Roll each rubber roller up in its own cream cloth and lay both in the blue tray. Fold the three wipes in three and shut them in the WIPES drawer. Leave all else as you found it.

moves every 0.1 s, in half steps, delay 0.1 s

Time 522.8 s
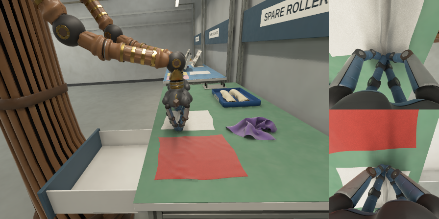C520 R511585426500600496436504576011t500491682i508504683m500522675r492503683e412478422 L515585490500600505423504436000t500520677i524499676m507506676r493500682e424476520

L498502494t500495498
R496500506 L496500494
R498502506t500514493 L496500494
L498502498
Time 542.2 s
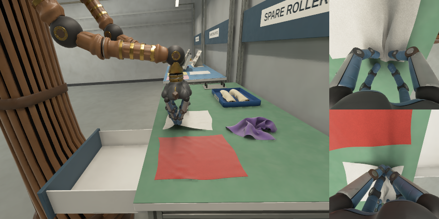C520 R510578428500600496435503576006t500494682i506507682m502520674r492505683e409479423 L515586488500600505423503436039t500529676i529499676m500471676r471500676e425476519

hold
Li499501500r501500500
Lm500501500
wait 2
Lt500500501
hold
Lr501500500
Li499500500m500501500
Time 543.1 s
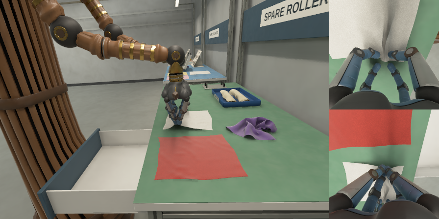C520 R510578428500600496435503576006t500494682i506507682m502520674r492505683e409479423 L515586488500600505423503436037t500529677i528500676m500472676r472500676e425475519

hold
hold
Lr501500500
hold
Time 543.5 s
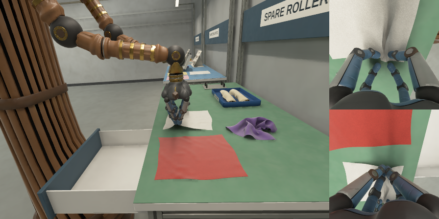C520 R510578428500600496435503576006t500494682i506507682m502520674r492505683e409479423 L515586488500600505423503436036t500529677i528500676m500473676r472500676e425475519

hold
hold
hold
Lm500501500
hold
Li499500500
hold
Lt500500501
hold
hold
Lt500499500i499500500r501500500
hold
Lm500501500
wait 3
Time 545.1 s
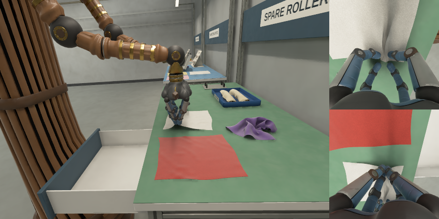C520 R510578428500600496435503576006t500494682i506507682m502520674r492505683e409479423 L515586488500600505423503436034t500528677i526500676m500474676r474500676e425475519

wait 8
L500500500
hold
hold
hold
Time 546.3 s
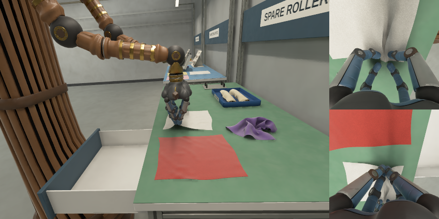C520 R510578428500600496435503576006t500494682i506507682m502520674r492505683e409479423 L515586488500600505423503436034t500528677i526500676m500475676r474500676e425476519

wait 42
Lt500498499i497500499m500502499r503500499
Lt500496499i495500499m500504499r505500499
Lm500504498r505500498
Li497500499m500504499
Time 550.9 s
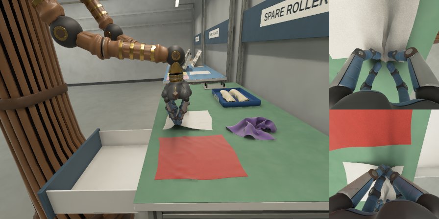C520 R510578428500600496435503576006t500494682i506507682m502520674r492505683e409479423 L515586487500600505423503436032t500527677i524500676m500476676r476500676e425476519

L498498498t500497499i497500499m500503499r503500499
L498500498
Lm500502500
L498500500t500498500
